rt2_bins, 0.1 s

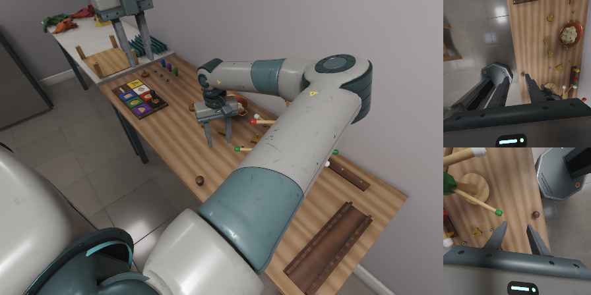R 582 9 210, 0 -1 -100, -73 68 -1, 55. L 521 212 498, 0 0 -100, 95 -31 0, 44. Base. Camera 113 -325 803, 56 39 -74, 52 -85 -5

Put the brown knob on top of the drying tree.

0 116 136 110 127 128 129 145 128 128 128 128 128 128 167 128 128 128
